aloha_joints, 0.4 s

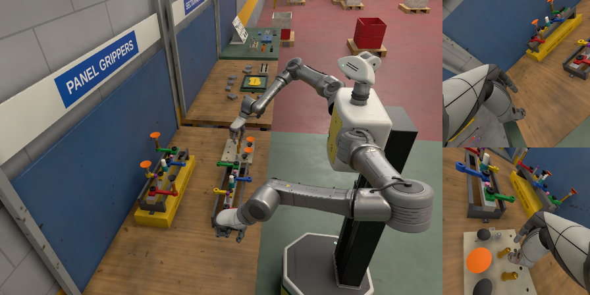R joints 62 78 -88 113 75 -24 6, 600 -315 116, 0 0 -100, 67 74 0, 15, tips 15 29 134, 16 73 136, 7 47 80, -11 44 71. L joints 95 117 -104 121 94 -40 11, 502 551 333, 0 0 -100, -98 20 0, 26, tips 14 -21 134, 16 -80 136, 7 -47 80, -11 -44 71. Torso joints 845. Base. Camera 379 1150 1134, 18 -79 -58, -98 -18 -5
[1.661, 2.043, -1.811, 2.110, 1.649, -0.705, 0.186, 0.25, 0.014, -0.021, 0.134, 0.016, -0.080, 0.136, 0.007, -0.047, 0.080, -0.011, -0.044, 0.071, 1.080, 1.357, -1.536, 1.969, 1.306, -0.425, 0.108, 0.14, 0.015, 0.029, 0.134, 0.016, 0.073, 0.136, 0.007, 0.047, 0.080, -0.011, 0.044, 0.071, 0.845, 0.000, 0.000, 0.000]

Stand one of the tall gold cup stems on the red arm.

[1.661, 2.041, -1.811, 2.109, 1.649, -0.705, 0.186, 0.25, 0.014, -0.021, 0.134, 0.016, -0.080, 0.136, 0.007, -0.047, 0.080, -0.011, -0.044, 0.071, 1.035, 1.327, -1.534, 1.941, 1.249, -0.394, 0.130, 0.14, 0.015, 0.029, 0.134, 0.016, 0.073, 0.136, 0.007, 0.046, 0.080, -0.011, 0.044, 0.071, 0.845, 0.000, 0.000, 0.000]
